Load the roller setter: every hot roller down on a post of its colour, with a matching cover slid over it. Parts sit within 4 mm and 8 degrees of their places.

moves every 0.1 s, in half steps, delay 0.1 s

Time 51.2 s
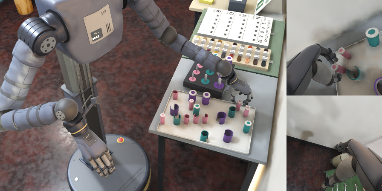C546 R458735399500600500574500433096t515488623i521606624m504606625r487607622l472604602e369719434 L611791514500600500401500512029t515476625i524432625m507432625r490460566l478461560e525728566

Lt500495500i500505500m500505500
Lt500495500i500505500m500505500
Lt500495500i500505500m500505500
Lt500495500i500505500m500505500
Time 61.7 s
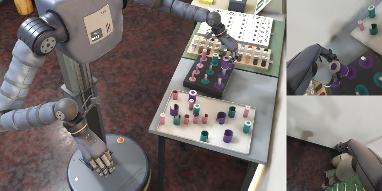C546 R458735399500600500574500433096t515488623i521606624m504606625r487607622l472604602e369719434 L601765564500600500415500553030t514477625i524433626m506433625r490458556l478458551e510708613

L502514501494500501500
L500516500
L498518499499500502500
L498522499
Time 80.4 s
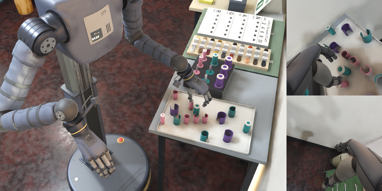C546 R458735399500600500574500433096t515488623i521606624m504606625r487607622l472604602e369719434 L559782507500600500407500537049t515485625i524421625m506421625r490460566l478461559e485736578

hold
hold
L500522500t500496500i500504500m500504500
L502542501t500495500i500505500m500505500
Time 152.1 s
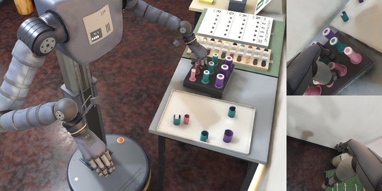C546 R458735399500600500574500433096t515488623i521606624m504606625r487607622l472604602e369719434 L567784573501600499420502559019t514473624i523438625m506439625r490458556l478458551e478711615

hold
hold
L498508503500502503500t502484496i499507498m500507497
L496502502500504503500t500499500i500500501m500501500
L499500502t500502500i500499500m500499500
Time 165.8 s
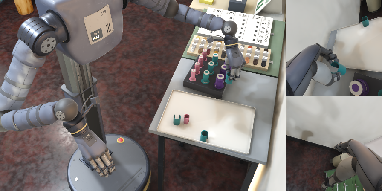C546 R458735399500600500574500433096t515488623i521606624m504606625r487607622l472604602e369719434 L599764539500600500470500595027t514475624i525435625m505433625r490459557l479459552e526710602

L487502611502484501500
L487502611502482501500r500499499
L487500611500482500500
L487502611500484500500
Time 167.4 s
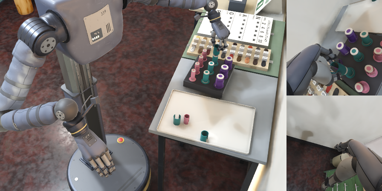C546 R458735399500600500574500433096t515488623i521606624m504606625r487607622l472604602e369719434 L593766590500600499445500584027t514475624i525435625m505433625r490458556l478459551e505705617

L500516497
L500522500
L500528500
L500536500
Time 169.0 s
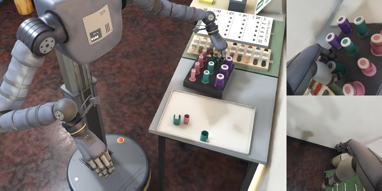C546 R458735399500600500574500433096t515488623i521606624m504606625r487607622l472604602e369719434 L593784589500600499445501584026t516476624i525435625m505434624r490457556l478459551e508712610

L499510502500502500500t501492498i499504499m500503499
L499502502500504500500t500501500i500499500m500499500
L500500503t500502500i501498500m500498500
L500498503t500503500i500497500m500497500
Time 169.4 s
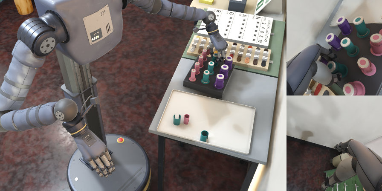C546 R458735399500600500574500433096t515488623i521606624m504606625r487607622l472604602e369720434 L593783589500600499447501584030t515478624i525434625m505432624r490457556l478459551e508712610

L499494502t500503500i500496500m500496500
L498488499t500507500i500489500m500491501r500502503l500500503
L500474500t500505500i499491500m501493501r500503504l500501503
L500458500500502500500r500500505l501502506
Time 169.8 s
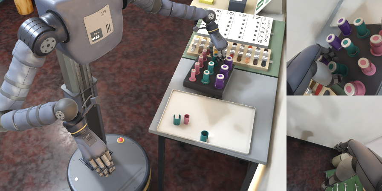C546 R458735399500600500574500433096t515488623i521606624m504606625r487607622l472604602e369719434 L593781589500600499447501584043t515483624i525425625m505425625r490458558l478459552e508712611

L496436492500508500500r500501503l500501504
L489422479500514500500m500499500r500500502l500500503
L477436452500518500500r500500502l500500502
L462462425500522500500t500499500r500500502e490486513
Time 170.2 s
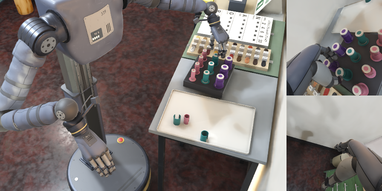C546 R458735399500600500574500433096t515488623i521606624m504606625r487607622l472604602e369719434 L591767586500600499453501588048t515485624i524422625m506422625r490459562l478460557e506707616

L456490410500524500500r500500502
L455506407499524502500r500500502l501500501
L455516407499524502500r500500502
L456516410500524500500
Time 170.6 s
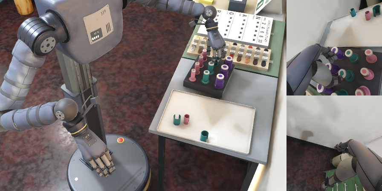C546 R458735399500600500574500433096t515488623i521606624m504606625r487607622l472604602e369719434 L581766565500600500471500596047t515484624i524422625m506422625r490459565l479460559e504707616

L454516409500524500500
L455516407500524500500
L455518407500524500500
L455516407498524499500
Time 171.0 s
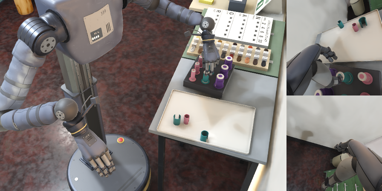C546 R458735399500600500574500433096t515488623i521606624m504606625r487607622l472604602e369719434 L572770547500600500487500599047t515484624i524422625m506422625r490459566l479460559e506709614

L454516409497524500500
L454516409499524502500
L454516409500524500500
L455516407500524500500
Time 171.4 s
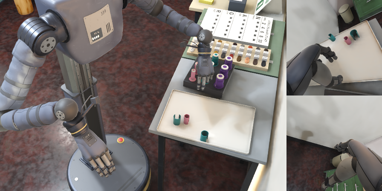C546 R458735399500600500574500433096t515488623i521606624m504606625r487607622l472604602e369719434 L561774525500600500507500600047t515484624i524422625m506422625r490459566l479460559e512715605

L455518407500524500500
L456518410500524500500
L456518410497524500500
L458520414497522500500
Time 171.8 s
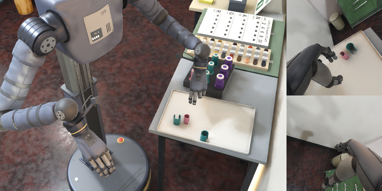C546 R458735399500600500574500433096t515488623i521606624m504606625r487607622l472604602e369719434 L552777508500600501523499597047t515484624i524422625m506422625r490459566l479460559e516720596

L466526433500520500500
L477530457500518500500
L490520480
hold
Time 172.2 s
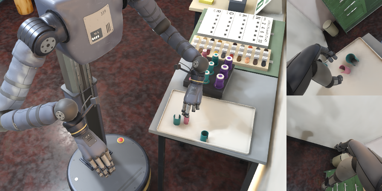C546 R458735399500600500574500433096t515488623i521606624m504606625r487607622l472604602e369719434 L546783495500600500537500593047t515484624i524422625m506422625r490459566l479460559e518726584

hold
hold
hold
hold
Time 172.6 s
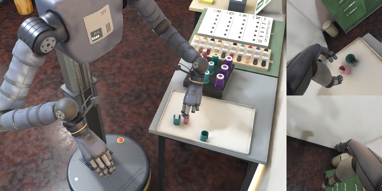C546 R458735399500600500574500433096t515488623i521606624m504606625r487607622l472604602e369719434 L546783495500600500536500593047t515484624i524422625m506422625r490459566l479460559e518726583

L498526499t500495500i500505500m500505500e490510490
L498550499e485514483
L497554500i500505500m500505500e488512483
L500542500t500497500i500505500m500505500e494508488
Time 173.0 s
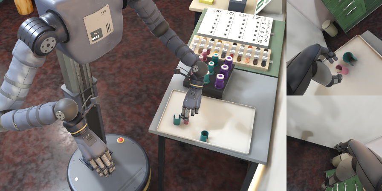C546 R458735399500600500574500433096t515488623i521606624m504606625r487607622l472604602e369719434 L546790495500600500536500593039t516480624i524427625m506426625r490459566l479460559e516728582

L500524500t499497500i500505500m500505500e496506492
L500508500t499497500i500505500m500505500
Lt500496500i500505500m500505500
Lt500496500i500505500m500505500
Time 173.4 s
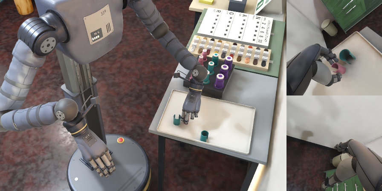C546 R458735399500600500574500433096t515488623i521606624m504606625r487607622l472604602e369719434 L546794495500600500536500593028t515476624i524433625m506433625r490459566l479460559e515729580

Lt500496500i500505500m500505500
L500498500t500496500i500505500m500505500
L500484500t500499500i500501500m501500500
L500466503t501488497i499505498m500504498r500500499l500500499
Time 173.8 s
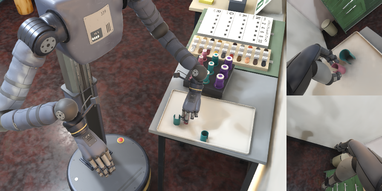C546 R458735399500600500574500433096t515488623i521606624m504606625r487607622l472604602e369719434 L546794495500600500536500593022t515475625i524437626m506437626r490459566l479460559e515729580

L503446515500492500500t502476492i498510496m499510495r500500497l500500497
L507434530500480500500t503469488i498514494m499514493
L510442556500472500500t503471489i498514495r500500497
L515454575500468500500i497516495m500515494r500500497l501499498
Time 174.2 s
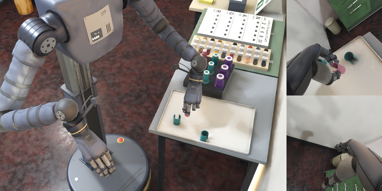C546 R458735399500600500574500433096t515488623i521606624m504606625r487607622l472604602e369719434 L547781501500600500525500597019t515471624i524438625m506437625r490459562l479460556e514725590

L517464586500466500500t503471489i497515495l501499498e461468576
L518470587500464500500r500500497l500500498e455468571
L518472587502464501500m499515493l500500498e453466565
L518472587502466501500r500499497l500500498e452464559
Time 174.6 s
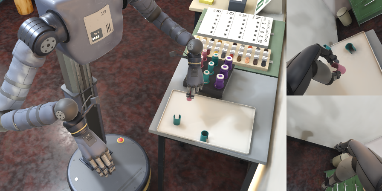C546 R458735399500600500574500433096t515488623i521606624m504606625r487607622l472604602e369719434 L551773520500600500498500600019t515472624i524438625m507438625r490459559l479460554e505717606

L517472589500466500500e447464552
L519472590500466500500l500499498e445466546
L520472589500466500500r499499499e443470537
L518472587501466498500e444472530
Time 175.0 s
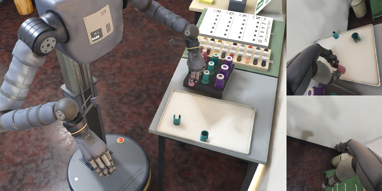C546 R458735399500600500574500433096t515488623i521606624m504606625r487607622l472604602e369719434 L555768537500600499476501597019t515472624i524438625m506438625r491458557l479459552e496712614

L518472587503466500500e444476523
L518476585502466501500
L514494567500470500500
L509510545500476500500
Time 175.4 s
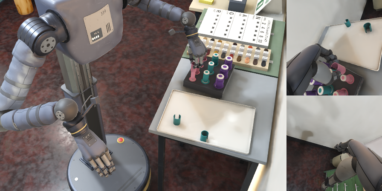C546 R458735399500600500574500433096t515488623i521606624m504606625r487607622l472604602e369719434 L559763556500600499450501587019t515472624i524438625m506438625r490458557l478459551e482706620

L506512522502486501500
hold
hold
L498500499
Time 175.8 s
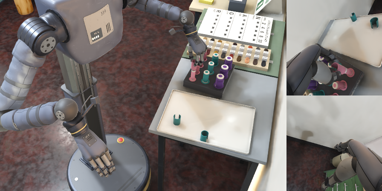C546 R458735399500600500574500433096t515488623i521606624m504606625r487607622l472604602e369719434 L560764559500600500445500583019t515472624i524438625m506438625r490458557l478459551e480707619

hold
L498506499498500499500
L501512498497500498500
L501516498
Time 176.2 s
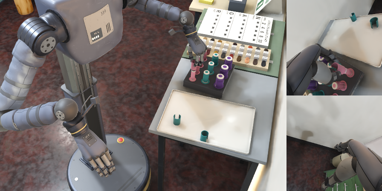C546 R458735399500600500574500433096t515488623i521606624m504606625r487607622l472604602e369719434 L560765559501600499445501583019t515472624i524438625m506438625r490458557l478459551e480707619

L500518500
L500522500
L500528500
L499536502
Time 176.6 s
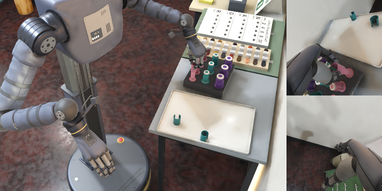C546 R458735399500600500574500433096t515488623i521606624m504606625r487607622l472604602e369719434 L560769559501600499445502584019t515472624i524438625m506438625r490458557l478459551e480708618

L499542502
L500544500
L500544500
L499544502
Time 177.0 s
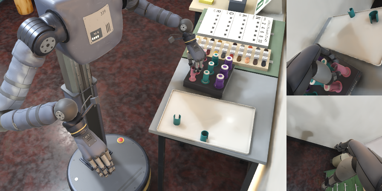C546 R458735399500600500574500433096t515488623i521606624m504606625r487607622l472604602e369719434 L560776559501600499445502583019t515472624i524438625m506438625r490458557l478459551e480710616

L499544502
L500540500
L499534502
L499522502
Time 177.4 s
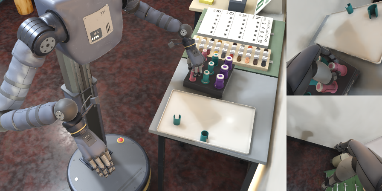C546 R458735399500600500574500433096t515488623i521606624m504606625r487607622l472604602e369719434 L560784559501600499445502583019t515472624i524438625m506438624r490458557l478459551e480713614

hold
hold
hold
L499508502500498503500t502484496i499507498m500507498
L499502502500496503500t500499500i500500501m500501500
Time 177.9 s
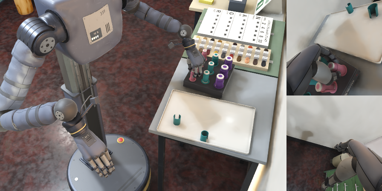C546 R458735399500600500574500433096t515488623i521606624m504606625r487607622l472604602e369719434 L560783559502600499445502583019t515472624i524438625m506438624r490458557l478459551e480713614

L499502502t500502500i500499500m500499500
L499500502t500502500i500498500m500498500
L499496502t500503499i500496499m500497499
L500490500t500507500i500491500m500491500r500500502l500501501
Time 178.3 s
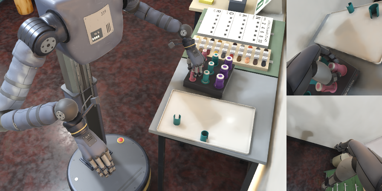C546 R458735399500600500574500433096t515488623i521606624m504606625r487607622l472604602e369719434 L560783559500600499444501583024t514475624i524436625m506436625r490458557l478459551e480713614

L500474500t500514500i500483500m500483500r500500504l501503503
L498458496t501511500r500501503l500502505
L491444478500494500500m500492500r500503504l500501503
L483440457500490500500t500502500r500502504l500500502e479510489
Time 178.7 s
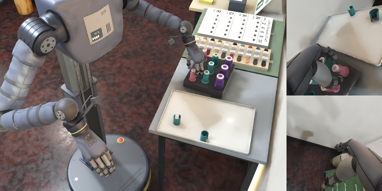C546 R458735399500600500574500433096t515488623i521606624m504606625r487607622l472604602e369719434 L559777558500600499443501582053t515487624i524420625m506419625r490459560l478461555e479711615

L471468430500486500500l501500502e473536464
L464502409500484500500r500500502e468556440
L463518401502482501500r500500502l501500502e463564421
L463522401502482501500e460560408
